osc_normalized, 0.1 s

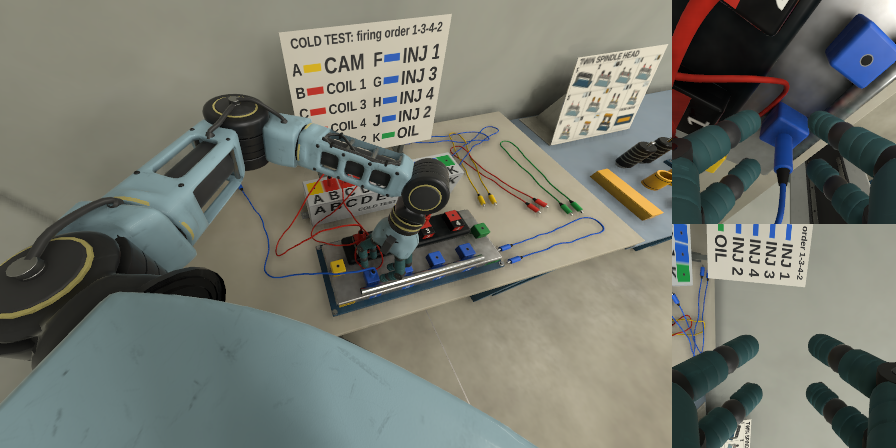R 510 -290 1237, 70 69 -21, 9 21 97, 30, tips 19 -23 131, 19 23 131, -19 23 131, -19 -23 131. L 326 19 915, -27 9 -96, -25 -97 -2, 29, tips 19 23 131, 19 -23 131, -19 -24 131, -19 24 131. Base. Head 25 58. Camera 116 27 1390, 48 22 -85, 42 -91 0

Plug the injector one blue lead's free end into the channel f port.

[0.000, 0.000, 0.000, 0.000, 0.000, 0.000, 0.46, 0.000, 0.000, 0.000, 0.000, 0.000, 0.000, 0.000, 0.000, 0.000, 0.000, 0.000, 0.000, 0.057, -0.021, 0.079, 0.000, 0.000, 0.000, 0.48, 0.000, 0.000, 0.000, 0.000, 0.000, 0.000, 0.000, 0.000, 0.000, 0.000, 0.000, 0.000, 0.000, 0.000, 0.000, 0.000, 0.000]
